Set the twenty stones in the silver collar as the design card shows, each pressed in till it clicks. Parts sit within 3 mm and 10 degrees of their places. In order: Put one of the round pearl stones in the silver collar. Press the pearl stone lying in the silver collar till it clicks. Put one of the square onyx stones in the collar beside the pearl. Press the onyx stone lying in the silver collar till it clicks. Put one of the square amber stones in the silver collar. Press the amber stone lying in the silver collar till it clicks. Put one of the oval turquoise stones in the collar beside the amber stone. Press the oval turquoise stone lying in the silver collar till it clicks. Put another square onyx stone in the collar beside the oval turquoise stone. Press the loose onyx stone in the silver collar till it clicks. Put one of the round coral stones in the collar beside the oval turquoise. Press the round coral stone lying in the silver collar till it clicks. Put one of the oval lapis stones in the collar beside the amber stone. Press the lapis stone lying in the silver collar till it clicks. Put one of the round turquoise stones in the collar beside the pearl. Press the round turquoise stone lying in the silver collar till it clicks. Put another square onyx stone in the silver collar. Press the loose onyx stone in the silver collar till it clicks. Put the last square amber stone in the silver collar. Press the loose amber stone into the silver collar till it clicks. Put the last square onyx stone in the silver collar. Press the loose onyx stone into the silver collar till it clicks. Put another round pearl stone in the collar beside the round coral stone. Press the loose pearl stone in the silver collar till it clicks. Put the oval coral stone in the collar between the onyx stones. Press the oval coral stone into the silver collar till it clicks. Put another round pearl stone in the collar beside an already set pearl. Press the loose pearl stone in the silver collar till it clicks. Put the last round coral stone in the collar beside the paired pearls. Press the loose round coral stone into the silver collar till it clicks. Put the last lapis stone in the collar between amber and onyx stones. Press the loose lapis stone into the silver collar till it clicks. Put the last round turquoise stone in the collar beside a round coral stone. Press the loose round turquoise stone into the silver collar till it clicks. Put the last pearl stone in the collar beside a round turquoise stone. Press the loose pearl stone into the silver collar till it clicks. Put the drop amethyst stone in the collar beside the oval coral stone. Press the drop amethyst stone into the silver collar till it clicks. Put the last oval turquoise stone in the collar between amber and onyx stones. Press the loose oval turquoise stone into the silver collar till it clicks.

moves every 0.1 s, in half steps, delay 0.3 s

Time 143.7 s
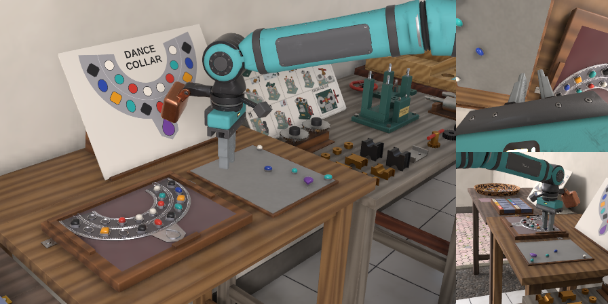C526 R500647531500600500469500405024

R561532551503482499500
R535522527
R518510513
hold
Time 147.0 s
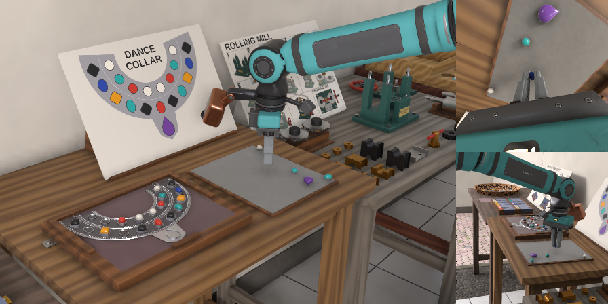C526 R521654549500600500488500401011

R387474408499526502500
R385478407499526502500
R386482405499526502500
R384488404499526502500
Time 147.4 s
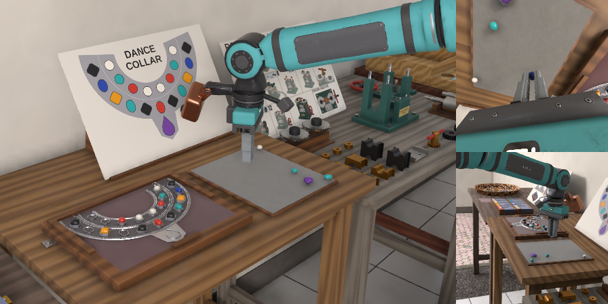C526 R507648538501600500477501403011

R384490404499526502500
R385494407499526502500
R385496407500528500500
R385500407500528500500
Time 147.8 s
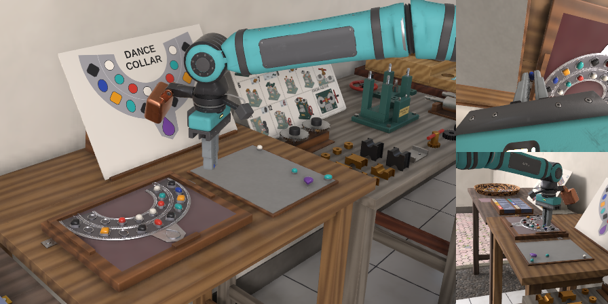C526 R487645522500600500462500408011

R385502407499526502500
R385504407499526502500
R388508409499526502500
R394512415500524500500
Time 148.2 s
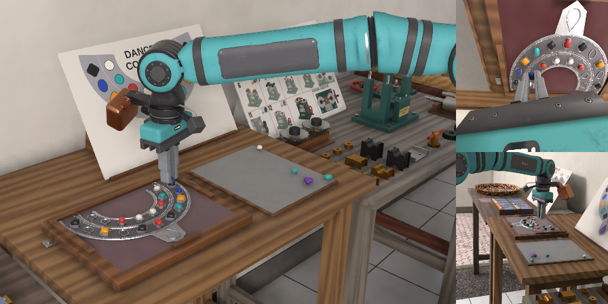C526 R469644508500600501449501414011

R405516421499522502500
R424520436497518501500
R441522450499514502500
R461524468500510500500
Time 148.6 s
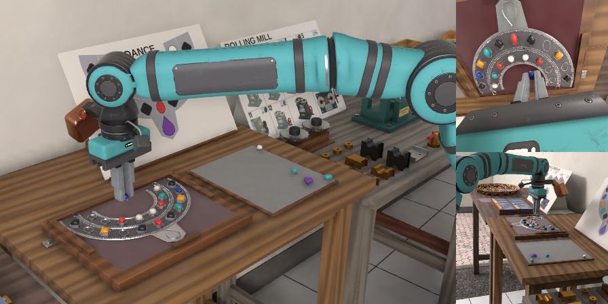C526 R447646490500600501435501424011

R477526480
R491524492
R498522499499500502500
R502516501
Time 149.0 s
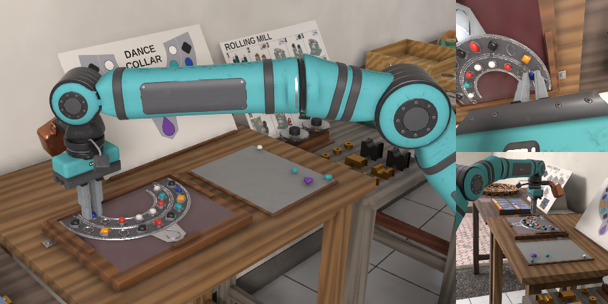C526 R435650480500600500428500431011

R502510501
hold
R503502499
hold
